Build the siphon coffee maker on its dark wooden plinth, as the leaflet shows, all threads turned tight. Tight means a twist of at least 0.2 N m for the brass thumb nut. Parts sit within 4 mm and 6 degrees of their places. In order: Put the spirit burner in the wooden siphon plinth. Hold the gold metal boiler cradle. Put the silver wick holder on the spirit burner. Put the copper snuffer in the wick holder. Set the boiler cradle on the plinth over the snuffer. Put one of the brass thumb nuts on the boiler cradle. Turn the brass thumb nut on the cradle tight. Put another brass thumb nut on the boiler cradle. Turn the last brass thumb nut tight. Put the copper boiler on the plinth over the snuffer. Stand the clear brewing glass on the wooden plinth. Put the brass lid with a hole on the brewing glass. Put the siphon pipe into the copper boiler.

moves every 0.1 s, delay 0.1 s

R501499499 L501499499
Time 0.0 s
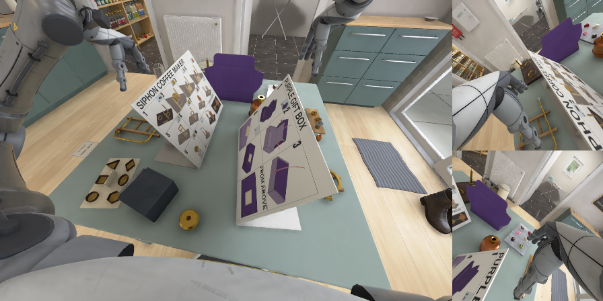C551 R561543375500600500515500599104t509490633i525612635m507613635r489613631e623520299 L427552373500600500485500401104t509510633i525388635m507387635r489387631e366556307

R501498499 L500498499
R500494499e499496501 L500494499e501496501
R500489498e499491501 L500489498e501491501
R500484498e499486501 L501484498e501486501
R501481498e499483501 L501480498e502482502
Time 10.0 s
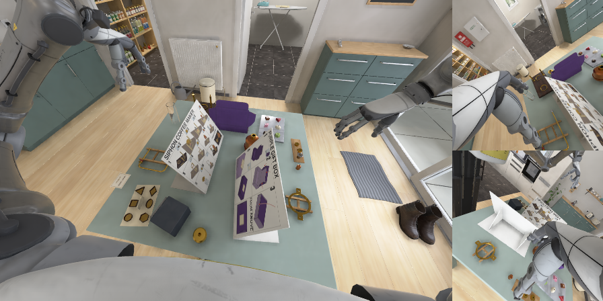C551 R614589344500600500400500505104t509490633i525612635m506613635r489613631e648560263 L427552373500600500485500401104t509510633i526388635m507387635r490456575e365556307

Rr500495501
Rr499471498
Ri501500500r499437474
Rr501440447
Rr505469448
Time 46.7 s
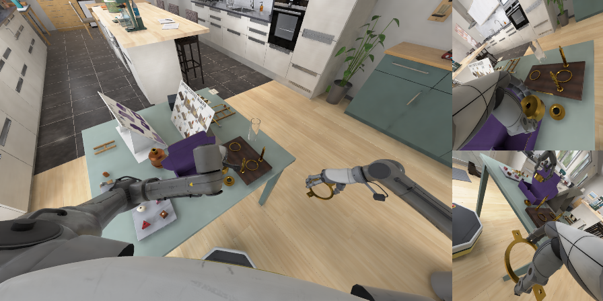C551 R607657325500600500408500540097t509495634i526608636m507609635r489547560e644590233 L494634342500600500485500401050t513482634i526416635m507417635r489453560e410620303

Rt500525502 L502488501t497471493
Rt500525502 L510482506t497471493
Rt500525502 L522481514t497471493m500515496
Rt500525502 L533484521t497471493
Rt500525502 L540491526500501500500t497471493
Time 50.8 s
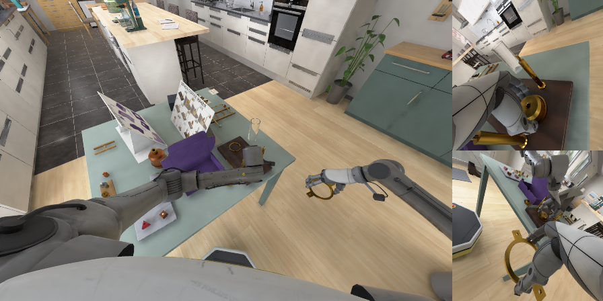C551 R607657325500600500408500540097t509495634i526608636m507609635r489547560e643590233 L534667368500600499483499401055t513485634i526414636m507415635r489453560e446619311

Rt500525502 Lt500503500i500496500m500497500
Rt500525502 Lt499504500i499496500m500495500r500502504
Rt500525502 Li499498500m500496500r500503507
Rt500525502 Lt500501500i500501500m500499500r500503507
Rt500525502 L499496500t500499500r500501506
Rt500525502 L499488500i500501500r500500504
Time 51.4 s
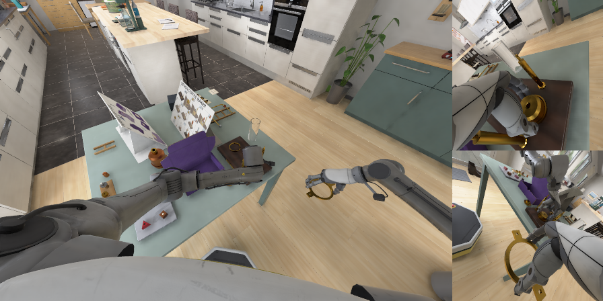C551 R607657325500600500408500540097t509495634i526608636m507609635r489547560e643590233 L534667368500600499483499401062t512488634i526411636m507411635r489457567e446619311

Rt500525502 L498477499t501497501i500502500m500502500r500500503
Rt500525502 L497464499t501494501i500505500m500506500
Rt500525502 L495453500t501491500i500508500m500509500e499487514
Rt500525502 L492446501t502489500i500510500m500510500e497483518
Rt500525502 L488444501t502489500i500511500m500510500
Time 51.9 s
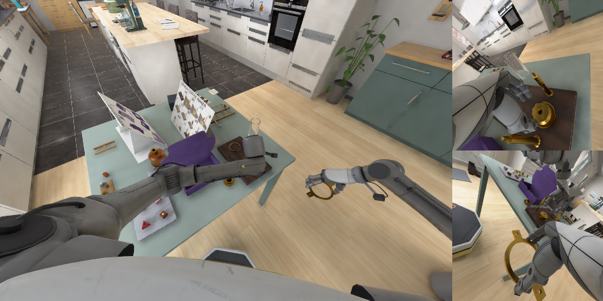C551 R607657325500600500408500540097t509495634i526608636m507609635r489547560e643590233 L532650368500600499483499401046t513480634i526418636m507418635r489457571e444616315

Rt500525502 L482445502t501497500i500506500m500505500
Rt500525502 L476446502500500501500t500497500i500504500m500504500
Rt500525502 L470449502t500497499i499503499m500503499e484483515
Rt500525502 L465453502t500501500i500501500m500501500
Rt500525502 L459458503t500500499i500501500
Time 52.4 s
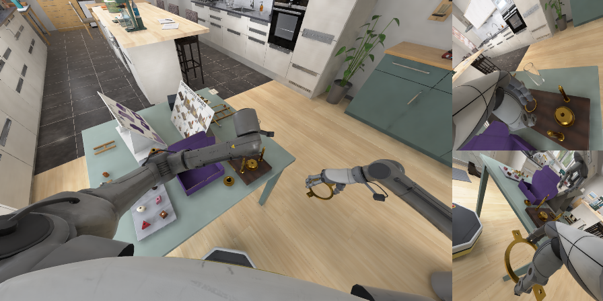C551 R607657325500600500408500540097t509495634i526608636m507609635r489547560e643590233 L521623369500600500483500401028t515472634i525428635m507427635r489457571e439608322

Rt500525502 L455462502t501491498i500504499m499504499r500500499
Rt500525502 L451467501t500498500i500500499m499500500r501500500
Rt500525502 L448472500t500496499i500502499m500503499r500500499e462489501
Rt500525502 L445478500t499504502i500497501m500498501r500500501e450480501
Rt500525502 L443482500t499503501e437469500
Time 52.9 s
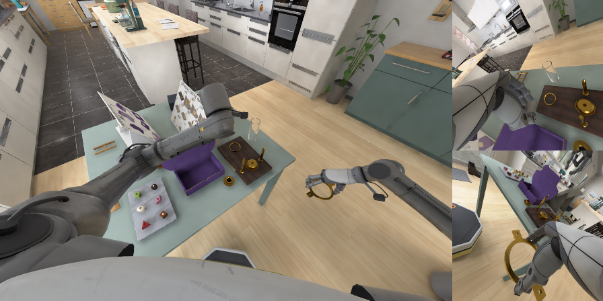C551 R607657325500600500408500540097t509495634i526608636m507609635r489547560e643590233 L497605370500600500483500401023t516468633i526430634m507429635r489457571e422603324

Rt500525502 L442487498e436471493
Rt500525502 L441491497e443482483
Rt500525502 L441495496
Rt500525502 L441498495
Rt500525502 L442501494
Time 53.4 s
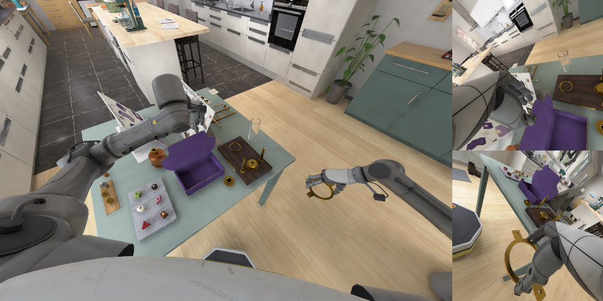C551 R607657325500600500408500540097t509495634i526608636m507609635r489547560e644590233 L467601370500600500483500401028t515472634i526427635m506427636r489457572e392592318

Rt500525502 L442504494
Rt500525502 L442507493500500500500
Rt500525502 L443509492
Rt500525502 L443511491e468498452
Rt500525502 L444513490e473499451
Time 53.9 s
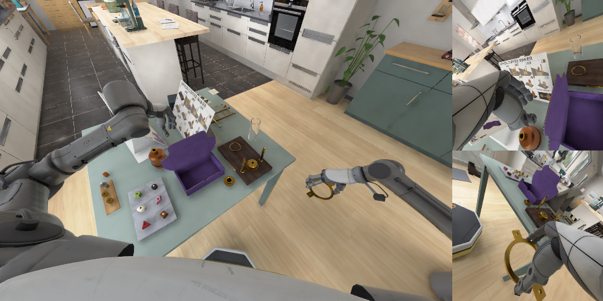C551 R607657325500600500408500540097t509495634i526608636m507609635r489547560e644590233 L437604367500600500483500402028t515472634i525427635m506427636r489457572e368588296

Rt500525502 L446515490
Rt500525502 L446516489
Rt500525502 L446518488
Rt500525502 L447520488
Rt500525502 L448521487
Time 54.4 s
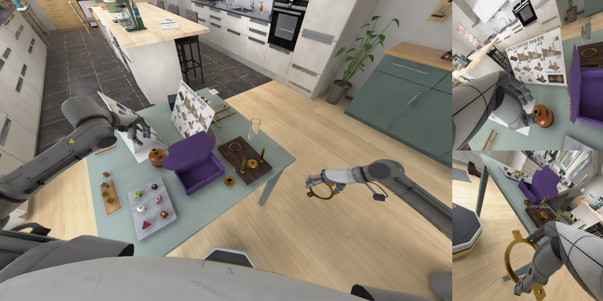C551 R607657325500600500408500540097t509495634i526608636m507609635r489547560e644590234 L409613362500600499483500402029t515472634i525427635m506427636r489457572e355585269

Rt500525502 L449522486
Rt500525502 L449523486
Rt500525502 L450525486
Rt500525502 L451526485
Rt500525502 L452527484
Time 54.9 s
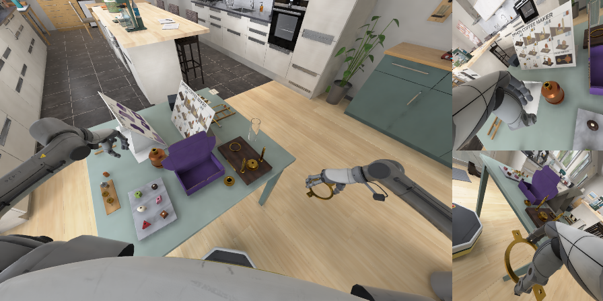C550 R608657326500600500408500540097t509495634i526608636m507609635r489547560e644590234 L382626355500600499483500402029t515472634i525427635m506427636r489457572e351583248

Rt500525502 L453528483
Rt500525502 L454528483e502503480
Rt500525502 L455530483
Rt500525502 L457531483
Rt500525502 L460531483
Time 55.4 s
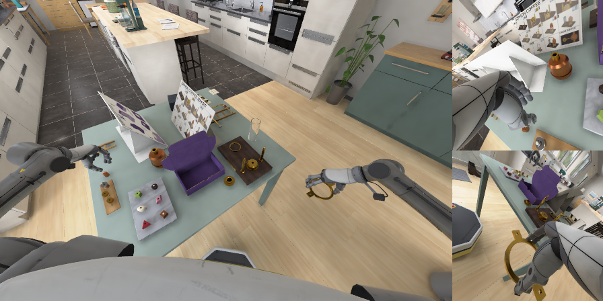C550 R608657326500600500408500540097t509495634i526608636m507609635r489547560e644590234 L357641347500600499483500402029t515472634i525427635m506427636r489457572e351583236

Rt500525502 L466528484
Rt500525502 L477521488
Rt500525502 L487514493
Rt500525502 L495506497
Rt500525502 L499501498
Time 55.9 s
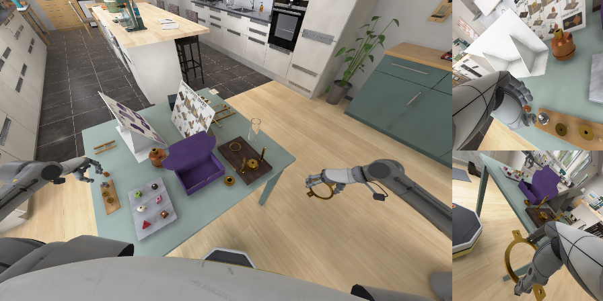C550 R608657326500600500408500540097t509495634i526608636m507609635r489547560e644590234 L344653342500600500483500401029t515472634i525427635m506427636r489457572e352584233

Rt500525502
Rt500525502
Rt500525502
Rt500525502
Rt500525502 L501499500
Rt500525502
Rt500525502
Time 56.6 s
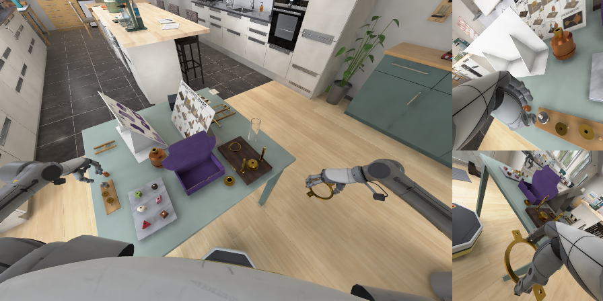C550 R608657326500600500408500540097t509495634i526608636m507609635r489547560e644590234 L344653342500600499483499401029t515472634i525427635m506427636r489457572e352585233

Rt500525502
Rt500525502
Rt500525502 L501499499
Rt500525502 L500504498
Rt500525502 L500511496t500498500i500501500m500501500
Rt500525502 L499516496501500500500t501496500i500504500m500504500
Rt500525502 L499519496t500495499i500503499m500503499r500500499
Rt500525502 L499521496t500499500i500501500m500501500
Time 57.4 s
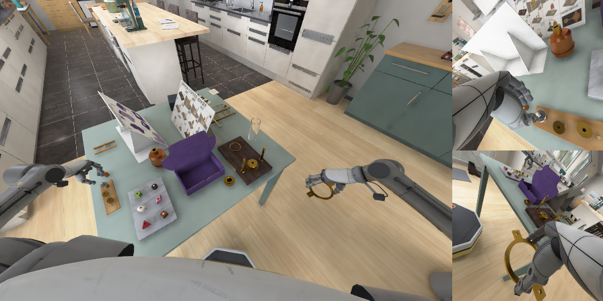C550 R608657326500600500408500540097t509495634i526608636m507609635r489547560e644590234 L344657341500600500483500401025t515470634i526429636m506429636r489457572e353587233

Rt500525502 L500520497t500499500i500501500m500501500
Rt500525502 L500517499t500492498i500504499m500504499r500500499
Rt500525502 L500513500t500499500i500501500m500501500r500500501
Rt500525502 L500508499t500502500r500500501
Rt500525502 Lt499504501
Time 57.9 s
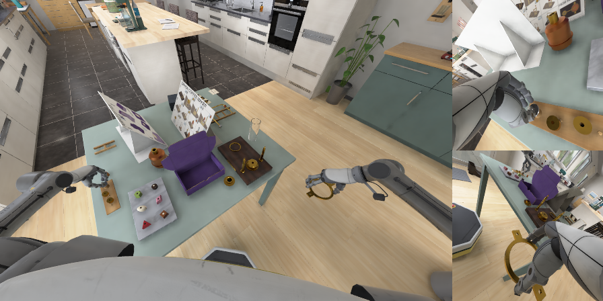C550 R608657326500600500408500540097t509495634i526608636m507609635r489547560e644590234 L343667340500600500483500401015t516464633i526433635m506433635r489457571e356592234

Rt500525502
Rt500525502 Lm500501500
Rt500525502 L500499499t500497500i500504500m500504500
Rt500525502 Lt501495500m500505500
Rt500525502 Li500505500m500505500
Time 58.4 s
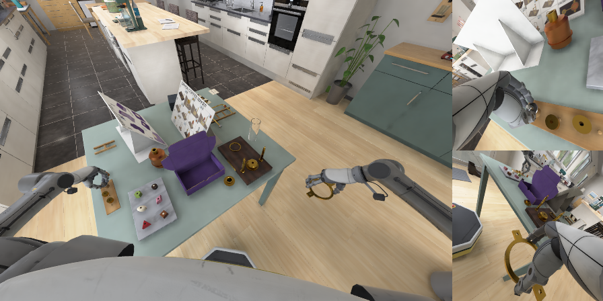C550 R608657326500600500408500540097t509495634i526608636m507609635r489547560e644590234 L344668340500600500483500401017t516466634i526433635m506434635r489457571e356593234

Rt500525502 Lt501496500i500505500m500505500
Rt500525502 Lt501497500i500505500m500505500
Rt500525502 Lt500501500i500503500m500505500
Rt500525502 Lt500496499i499502499m500502499
Rt500525502 Lt501487496i499505498m500504497r500500497
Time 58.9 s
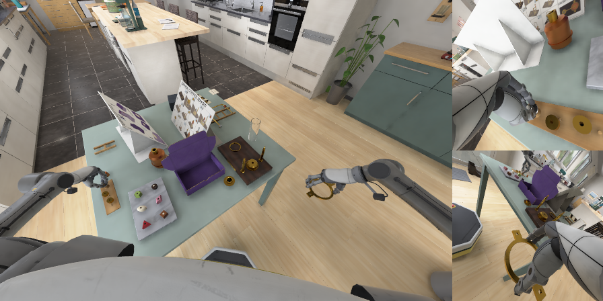C550 R608657326500600500408500540097t509495634i526608636m507609635r489547560e644590234 L343668340500600500483500401008t516464634i526439636m506440636r489457571e356593234

Rt500525502 Lt502485495i499505498m500504497
Rt500525502 Lt501489496r500500497
Rt500525502 Lt501489496i499506498m500507497r500500497
Rt500525502 Lt501489497r500500497
Rt500525502 Lt501488497r500500497
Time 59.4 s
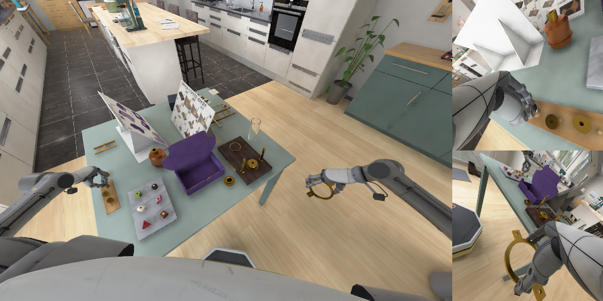C550 R608657326500600500408500540097t509495634i526608636m507609635r489547560e644590234 L343668340500600500483500401005t517460633i526440635m507439635r489457567e356593234

Rt500525502 Lt501487496r500499497
Rt500525502 Lt501487495m499507496r500499497
Rt500525502 L500493499t501486495r500499497
Rt500525502 L500484499t501486495i498506497m499508496
Rt500525502 L502472500t501486495r500499498
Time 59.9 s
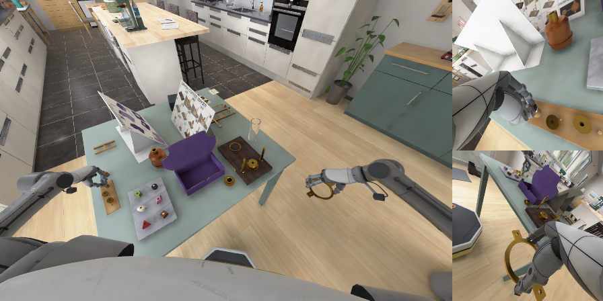C550 R608657326500600500408500540097t509495634i526608636m507609635r489547560e644590234 L343667340500600500483500401004t517460634i526440635m506440635r489455562e356592234

Rt500525502 L505462501t501486495i498507497
Rt500525502 L513456505t501485494r500498499
Rt500525502 L521453508t501484494i498508497m500509496
Rt500525502 L527454511t501484494
Rt500525502 L532457512t501484494
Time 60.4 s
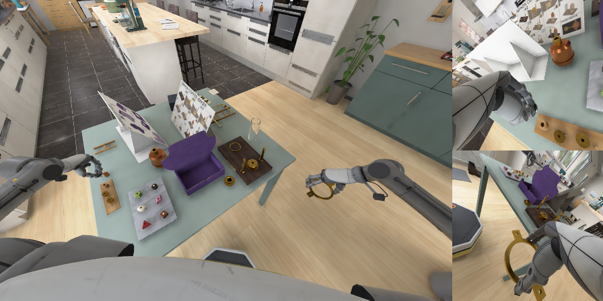C550 R608657326500600500408500540097t509495634i526608636m507609635r489547560e644590234 L350646343499600500483500401004t517460633i525440635m506440635r489453560e352583232

Rt500525502 L537461514t501484494
Rt500525502 L540463514t501484494
Rt500525502 L541466514t500484494
Rt500525502 L543468514t500484494
Rt500525502 L545471513t500484494
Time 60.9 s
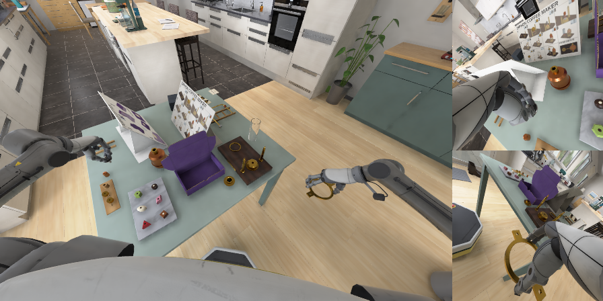C550 R608657326500600500408500540097t509495634i526608636m507609635r489547560e644590234 L370626350499600500483500401004t517460633i525440635m507440635r489453560e349579238

Rt500525502 L547473512t500484494
Rt500525502 L547474512t500484494
Rt500525502 L548476513t500484494e502501535
Rt500525502 L550478512t500484494i499508497e505503539
Rt500525502 L550480511t500484494
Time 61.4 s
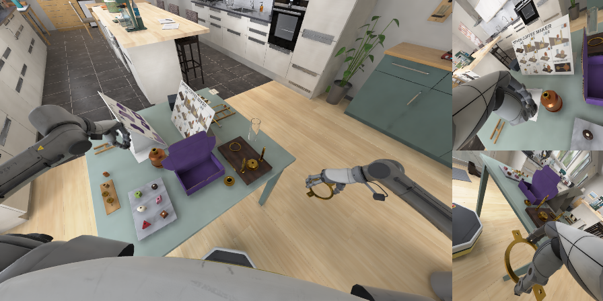C550 R608657326500600500408500540097t509495634i526608636m507609635r489547560e644590234 L395613358499600500483500401004t517460633i525440635m507440635r489453560e349577253

Rt500525502 L551481511t500484494
Rt500525502 L552483510t500484494
Rt500525502 L552485509t500484494
Rt500525502 L553487509t500485494
Rt500525502 L553489509t500485494
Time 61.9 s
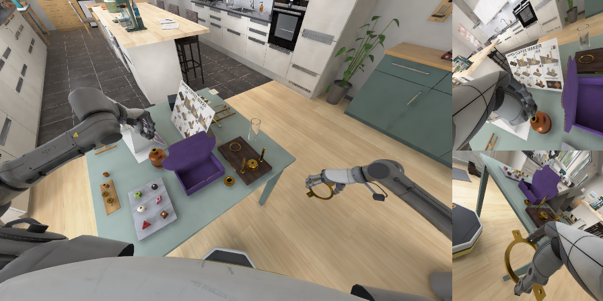C551 R607657325500600500408500540097t509495634i526608636m507609635r489547560e644590234 L423605363499600500483500401004t517460633i526440635m507440635r489453560e355580277

Rt500525502 L554491507t500485494
Rt500525502 L554492506t500484494
Rt500525502 L554494506t500484494
Rt500525502 L554497505500501499500t500484494
Rt500525502 L555499505t500484494
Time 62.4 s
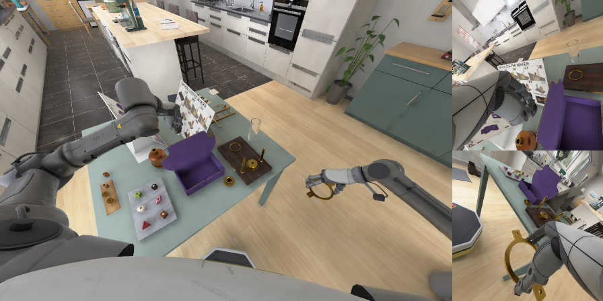C551 R607657325500600500408500540097t509495634i526608636m507609635r489547560e644590233 L451601367499600500483500401004t517460633i526440634m507440635r489453560e372586303

Rt500525502 L554501504t500484494
Rt500525502 L554504503t500485494
Rt500525502 L554507502t500485494
Rt500525502 L553508501t500485494
Rt500525502 L552511500t500484494
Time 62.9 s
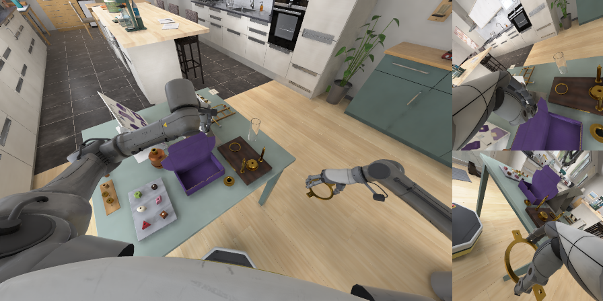C551 R607657325500600500408500540097t509495634i526608636m507609635r489547560e644590233 L481604369500600500482500402004t517460633i526440634m507440635r489453560e397592321

Rt500525502 L551514500t500484494
Rt500525502 L551518499t500484494
Rt500525502 L549521498t499484494
Rt500525502 L547525498t499485494e539509504
Rt500525502 L544529497t499485494m499509495e536509501
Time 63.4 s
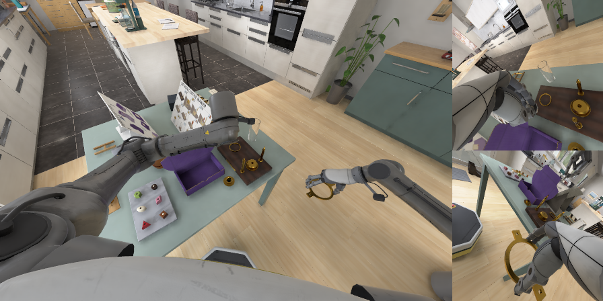C551 R607657325500600500408500540097t509495634i526608636m507609635r489547560e643590233 L508613370499600500482500402004t517460633i526440634m507440635r489453560e421597328

Rt500525502 L541533497t499485494e534511497
Rt500525502 L538537496t499484495e531513494
Rt500525502 L533542496t499485495m500508496e526515491
Rt500525502 L527546496t499485495e522516489
Rt500525502 L519547497t499485494e516516488
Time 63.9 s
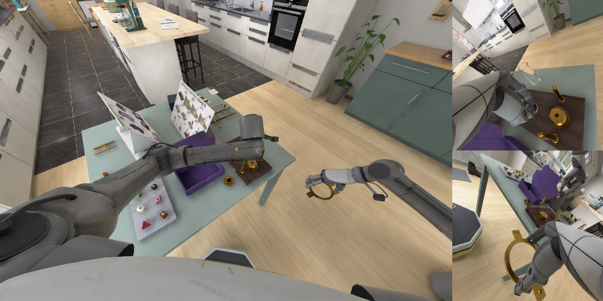C551 R607657325500600500408500540097t509495634i526608636m507609635r489547560e643590233 L529632368499600500482499402003t517460633i526440634m506441634r489453560e438603326

Rt500525502 L512546497t499485494e511516487
Rt500525502 L506538497t499485494e506513489
Rt500525502 L501526499501500499500t499484495i498508497m500508497
Rt500525502 L499515499t499484495
Rt500525502 Lt499484494
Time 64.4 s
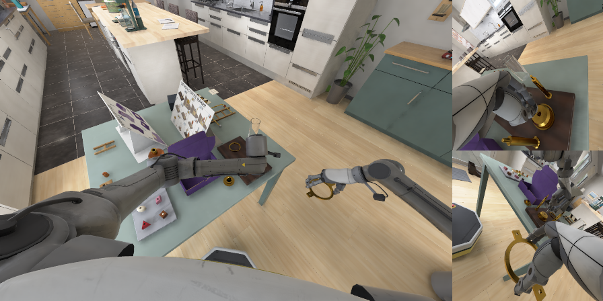C551 R607657325500600500408500540097t509495634i526608636m507609635r489547560e643590233 L535652367499600500482500402003t517459633i526440635m506441635r489453560e444610321

Rt500525502 Lt499484494m500508496
Rt500525502 Lt499485494
Rt500525502 Lt499485494
Rt500525502 Lt499485494
Rt500525502 L498499499t499484494
Rt500525502 L497499499t499484494
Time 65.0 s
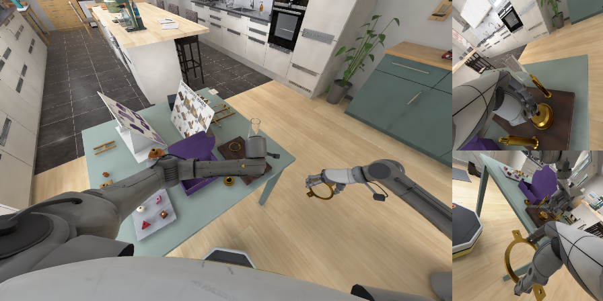C551 R607657325500600500408500540097t509495634i526608636m507609635r489547560e643590233 L535652367500600500482500402003t517459633i526440635m506441635r489453560e443610320

Rt500525502 Lt499485494
Rt500525502 Lt499485494
Rt500525502 Lt499485494
Rt500525502 Lt499484495
Rt500525502 Lt499485495
Rt500525502 L499501500t499484495
Rt500525502 L499504500t499484494i497509497
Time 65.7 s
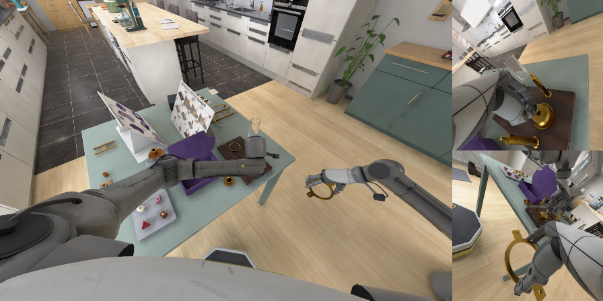C551 R607657325500600500408500540097t509495634i526608636m507609635r489547560e643590233 L534652367500600500482500402003t517459634i526440635m506441635r489453560e443610320

Rt500525502 L498505500t498484494
Rt500525502 L498505500t498485494
Rt500525502 L498505500t498484494
Rt500525502 L499505499500500500500t498484494
Rt500525502 L499505499t498484494
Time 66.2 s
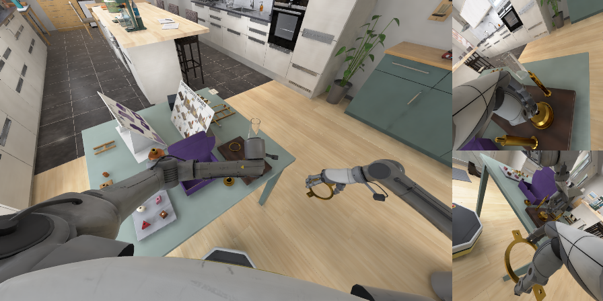C551 R607657325500600500408500540097t509495634i526608636m507609635r489547560e643590233 L534655368500600500482500402003t517459634i525440635m506441635r489453560e443611319

Rt500525502 L499505499t498484494
Rt500525502 L499504499t498484494
Rt500525502 L499504499t498484494
Rt500525502 L499505499t498484494
Rt500525502 L499505499t498484494
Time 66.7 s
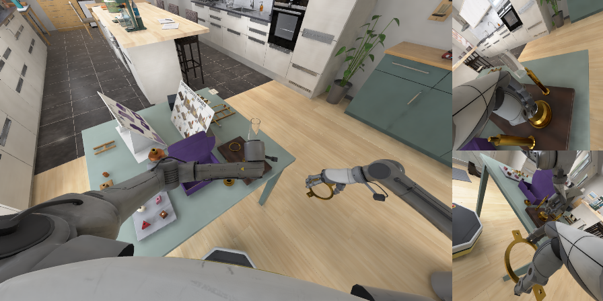C551 R607657325500600500408500540097t509495634i526608636m507609635r489547560e643590233 L534658368500600500482500402003t517459634i525440635m506441635r489453560e443612318

Rt500525502 L499505499t498484494
Rt500525502 L498504500t498484494
Rt500525502 Lt498484494
Rt500525502 Lt498484494m500507496
Rt500525502 L499500499t498484494
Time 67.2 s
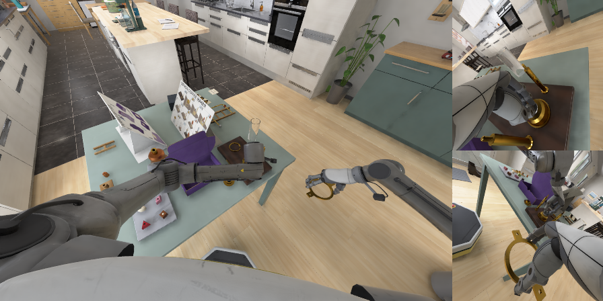C551 R607657325500600500408500540097t509495634i526608636m507609635r489547560e643590233 L534661368500600500482500402003t517460634i525440635m506441635r489453560e443613318

Rt500525502 Lt498484494
Rt500525502 Lt498489496i499507497m500505497
Rt500525502 Lt499497499i500502499m500502499
Rt500525502 Lt500501500i500499500m500499500
Rt500525502
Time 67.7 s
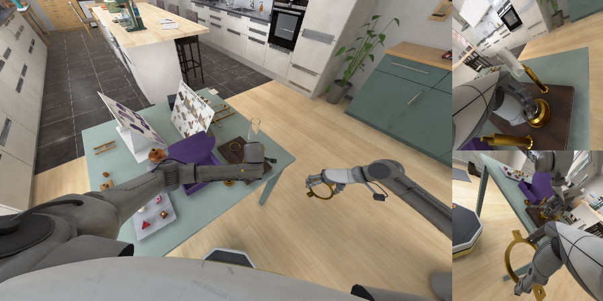C551 R607657325500600500408500540097t509495634i526608636m507609635r489547560e643590233 L534661368500600500482500402004t517460634i526440635m506441634r489453560e443613318

Rt500525502 Li499498500m500499500
Rt500525502 Lt500501500m500499500
Rt500525502 Lt500503500i500496500m500496500
Rt500525502 Lt499504500i500495500m500495500
Rt500525502 Li500495501
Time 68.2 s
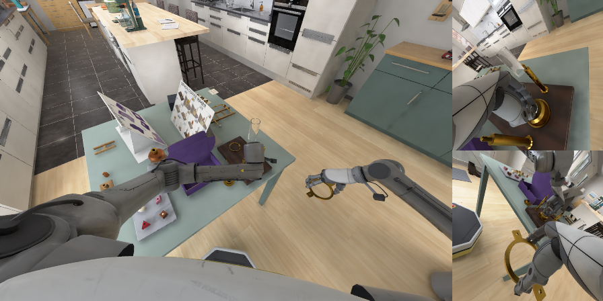C551 R607657325500600500408500540097t509495634i526608636m507609635r489547560e643590233 L534661368500600500482500402011t516463634i525437635m506437635r489453560e443613317

Rt500525502 Lt500501500i500496501m500499500
Rt500525502 L499497499m500499500r500501502
Rt500525502 L499489499i500500499r500501503
Rt500525502 L498478499t500502500i500499500m500497500r500502505e500491508
Rt500525502 L497465499t499506500i500495500m500494500r500501505e499487512
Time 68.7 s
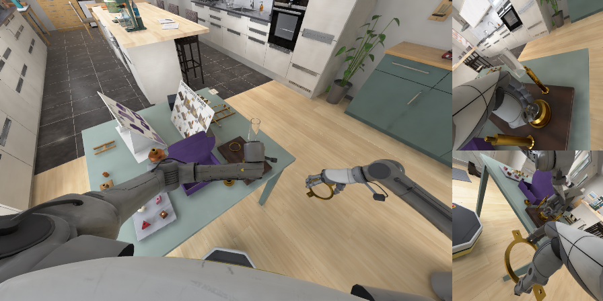C551 R607657325500600500408500540097t509495634i526608636m507609635r489547560e643590233 L534658368500600500482500402016t516465634i525433635m506434635r489454563e443613318

Rt500525502 L494455500t498509500i500492500m500491500r500501505e498485514
Rt500525502 L489450499t499509500i500492500m500491500r500501505e494484514
Rt500525502 L482448499e490483514
Rt500525502 L476449497r500501502e486484512
Rt500525502 L470451497e482485511
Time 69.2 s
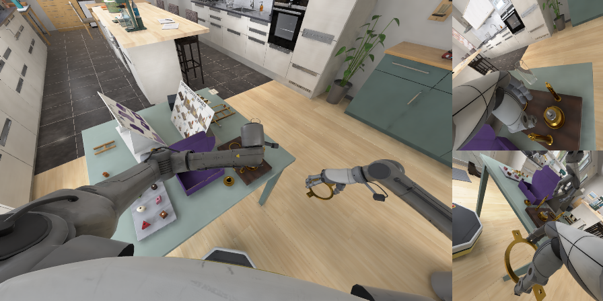C551 R607657325500600500408500540097t509495634i526608636m507609635r489547560e643590233 L528635368500600501482501402037t514476634i525423635m506423635r489456570e439606324

Rt500525502 L465455498r500500501e478485509
Rt500525502 L461459498499500501500e475486507
Rt500525502 L457463497e471487505
Rt500525502 L454466496e467488502
Rt500525502i497488502 L451471497e464488499
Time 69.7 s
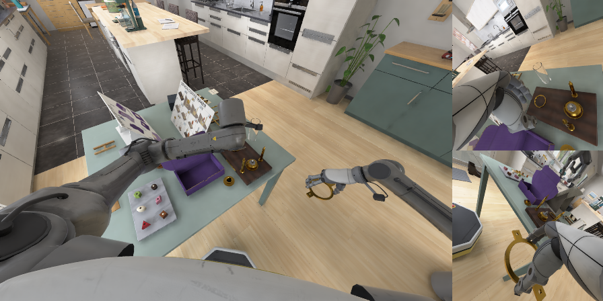C551 R607657325500600500408500540097t509495634i526608636m507609635r489547560e643590233 L509613367500600501482501402038t514476634i525423635m506422635r489456571e426599328

Rt500525502 L449474497e455479499
Rt499525502 L447478496e449474496
Rt499525502 L446481496e449478490
Rt499525502i499488502 L445486496
Rt499525502 L444489496
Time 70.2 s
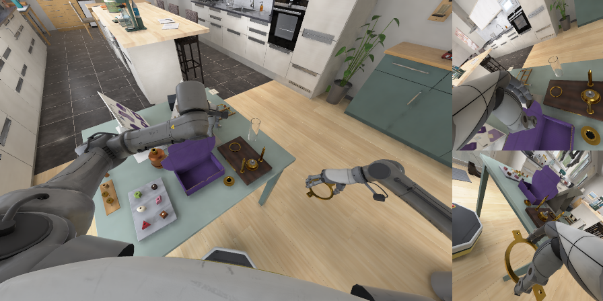C551 R607657325500600500408500540097t509495634i525608636m507609635r489547560e644590233 L483601365500600501482501402038t514476634i525423635m506422635r489456571e401589325

Rt499525502 L444492497
Rt499525502 L443495497
Rt499525502 L443498496
Rt499525502 L443501496
Rt499525502 L444504496e462492456
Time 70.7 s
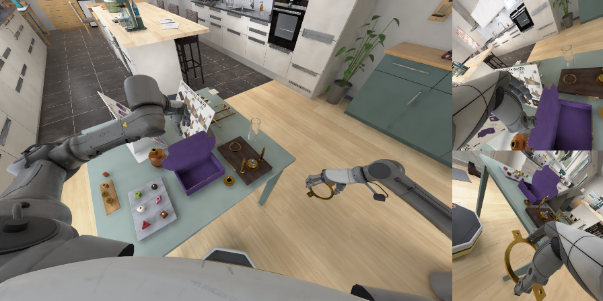C551 R607657325500600500408500540097t509495634i526608636m507609635r489547560e644590233 L454599364500600500482500402038t514476634i525423635m506422635r489456571e375584309

Rt499525502 L444506496500499500500e466493453
Rt499525502 L445509496e468490452
Rt499525502 L445511496e472487453
Rt499525502 L446513496e476488454
Rt499525502 L446515496e481489456
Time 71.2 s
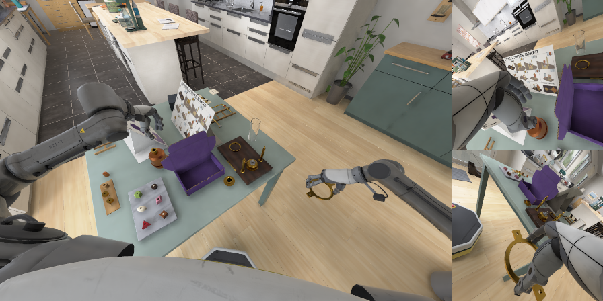C551 R607657325500600500408500540097t509495634i526608636m507609635r489547560e644590233 L425603363500600500483500402038t514476634i525423635m506422635r489456571e357578283

Rt499525502 L447517495e486492460
Rt499525502 L448519496
Rt499525502 L449521496
Rt499525502 L449522496
Rt499525502 L450524496
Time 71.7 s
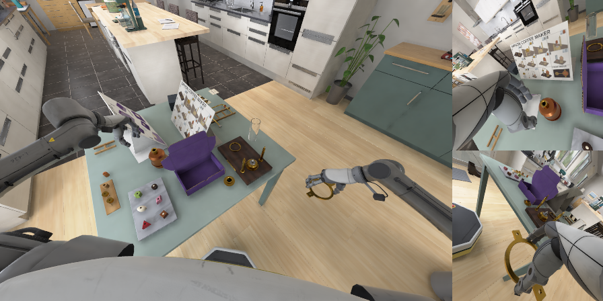C551 R608657325500600500408500540097t509495634i526608636m507609635r489547560e644590234 L397613362500600500483500402038t514476634i525423635m506422635r489456571e349574261

Rt499525502 L451525496
Rt499525502 L452526496
Rt499525502 L453528496
Rt499525502 L454529496
Rt499525502 L454530496
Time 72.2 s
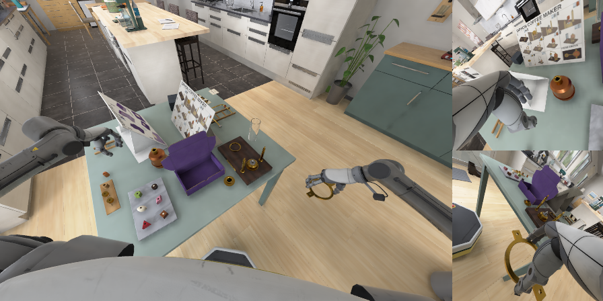C550 R608657326500600500408500540097t509495634i526608636m507609635r489547560e644590234 L371628360500600500483500402038t514476634i525423635m506422635r489456571e348574250

Rt499525502 L455532496
Rt499525502 L456533496
Rt499525502 L458534496
Rt499525502 L460534497
Rt499525502 L463534497
